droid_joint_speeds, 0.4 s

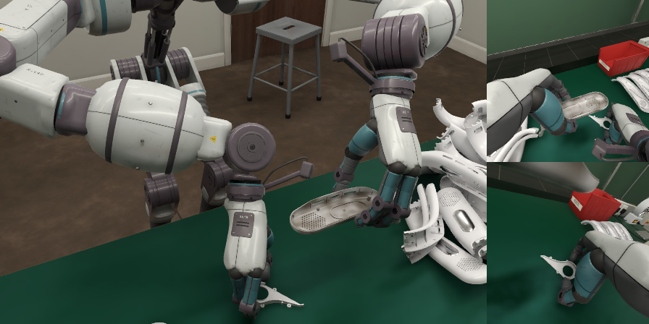R joints -54 144 75 100 49 -81 117, 840 -135 1, 10 11 -99, 75 -67 0, 31, tips 24 23 135, 24 94 137, 8 54 93. L joints 128 36 -88 92 75 -58 67, 877 9 183, -9 -40 -91, -100 3 9, 47, tips 22 -23 153, 30 -92 155, 6 -89 155. Torso joints 289. Camera 1297 -396 655, -73 37 -58, 45 90 1

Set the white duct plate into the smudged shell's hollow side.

[-0.01, 0.00, 0.00, -0.01, -0.01, 0.01, 0.00, 0.77, -0.001, 0.007, -0.004, 0.001, -0.003, -0.003, 0.000, 0.000, -0.004, 0.00, 0.00, 0.00, 0.00, 0.00, 0.00, 0.00, 0.73, 0.000, 0.000, 0.000, 0.000, 0.000, 0.000, 0.000, 0.000, 0.000, 0.000]
